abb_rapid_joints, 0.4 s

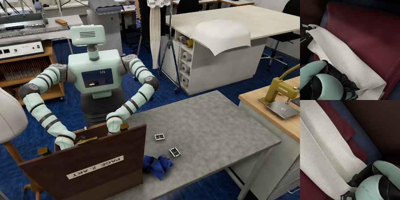R joints 108 44 -120 76 119 -58 58, 583 -188 60, -41 -15 -90, 91 6 -42, 0, tips 11 37 104, 18 40 105, 3 40 106. L joints 96 35 -92 81 96 -64 0, 579 44 78, 29 45 -84, -18 89 42, 0, tips 12 -42 104, 19 -42 106, 3 -41 104. Torso joints 222. Base. Camera 1250 46 935, -77 20 -61, 27 96 -2
T_ROB_R: MoveAbsJ [107.5,43.5,-120.3,76.1,119.3,-57.7,57.7], vmax, fine, tool0;
T_ROB_R: g_MoveTo 0.0;
T_ROB_R: Set_thumb [11.3,36.9,103.6];
T_ROB_R: Set_index [18.4,39.8,104.7];
T_ROB_R: Set_middle [2.8,40.1,105.9];
T_ROB_L: MoveAbsJ [96.5,35.1,-91.7,81.3,96.4,-64.3,-0.2], vmax, fine, tool0;
T_ROB_L: g_MoveTo 0.0;
T_ROB_L: Set_thumb [11.7,-42.0,103.6];
T_ROB_L: Set_index [18.8,-42.1,105.5];
T_ROB_L: Set_middle [2.8,-40.5,104.4];
Set_torso [222.1];
Set_base [0.0,0.0,0.0];

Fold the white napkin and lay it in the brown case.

T_ROB_R: MoveAbsJ [105.9,41.9,-119.1,71.8,122.2,-60.0,55.5], vmax, fine, tool0;
T_ROB_R: Set_thumb [18.4,70.5,81.8];
T_ROB_R: Set_index [14.3,15.1,89.5];
T_ROB_R: Set_middle [5.2,25.2,96.3];
T_ROB_L: MoveAbsJ [96.0,33.5,-91.8,78.0,97.0,-64.8,-1.5], vmax, fine, tool0;
T_ROB_L: Set_thumb [17.9,-74.9,81.8];
T_ROB_L: Set_index [13.8,-15.2,89.7];
T_ROB_L: Set_middle [4.1,-29.3,97.1];
